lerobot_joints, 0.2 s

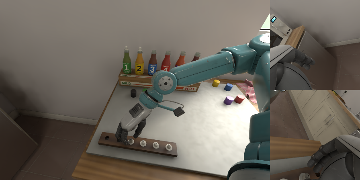R joints -49 112 51 133 115 -36 -40, 381 -167 57, 1 11 -99, 9 99 11, 23, tips 15 28 124, 24 66 125, 7 66 125. L joints 126 84 -58 118 96 -105 34, 402 398 323, 0 0 -100, -100 0 0, 96, tips 15 12 123, 21 -106 124, 4 -106 125. Torso joints 183. Base. Head -36 39. Camera 194 -50 447, 63 -45 -63, -58 -81 0
{"right_j1.pos": -49.3, "right_j2.pos": 111.7, "right_j3.pos": 50.9, "right_j4.pos": 132.8, "right_j5.pos": 115.0, "right_j6.pos": -35.7, "right_j7.pos": -40.2, "right_grip.pos": 24, "right_thumb_x.pos": 14.9, "right_thumb_y.pos": 28.0, "right_thumb_z.pos": 124.3, "right_index_x.pos": 23.8, "right_index_y.pos": 65.9, "right_index_z.pos": 125.5, "right_middle_x.pos": 6.5, "right_middle_y.pos": 65.9, "right_middle_z.pos": 125.5, "left_j1.pos": 125.8, "left_j2.pos": 84.3, "left_j3.pos": -58.4, "left_j4.pos": 117.6, "left_j5.pos": 96.3, "left_j6.pos": -105.0, "left_j7.pos": 33.8, "left_grip.pos": 100, "left_thumb_x.pos": 15.2, "left_thumb_y.pos": 12.0, "left_thumb_z.pos": 123.1, "left_index_x.pos": 21.2, "left_index_y.pos": -105.7, "left_index_z.pos": 124.2, "left_middle_x.pos": 4.1, "left_middle_y.pos": -106.2, "left_middle_z.pos": 125.3, "t1.pos": 183.1, "forward.pos": 0.0, "left.pos": 0.0, "turn_left.pos": 0.0, "pan.pos": -35.5, "tilt.pos": 38.7}

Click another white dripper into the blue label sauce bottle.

{"right_j1.pos": -48.7, "right_j2.pos": 113.0, "right_j3.pos": 47.2, "right_j4.pos": 132.4, "right_j5.pos": 114.9, "right_j6.pos": -32.8, "right_j7.pos": -41.6, "right_grip.pos": 24, "right_thumb_x.pos": 14.9, "right_thumb_y.pos": 27.8, "right_thumb_z.pos": 124.3, "right_index_x.pos": 23.6, "right_index_y.pos": 65.1, "right_index_z.pos": 125.5, "right_middle_x.pos": 6.5, "right_middle_y.pos": 66.2, "right_middle_z.pos": 125.5, "left_j1.pos": 125.9, "left_j2.pos": 84.3, "left_j3.pos": -58.4, "left_j4.pos": 117.6, "left_j5.pos": 96.4, "left_j6.pos": -105.0, "left_j7.pos": 33.8, "left_grip.pos": 100, "left_thumb_x.pos": 15.2, "left_thumb_y.pos": 12.0, "left_thumb_z.pos": 123.1, "left_index_x.pos": 21.2, "left_index_y.pos": -105.7, "left_index_z.pos": 124.2, "left_middle_x.pos": 4.1, "left_middle_y.pos": -106.2, "left_middle_z.pos": 125.3, "t1.pos": 182.9, "forward.pos": -0.2, "left.pos": 0.1, "turn_left.pos": 0.0, "pan.pos": -35.5, "tilt.pos": 38.7}
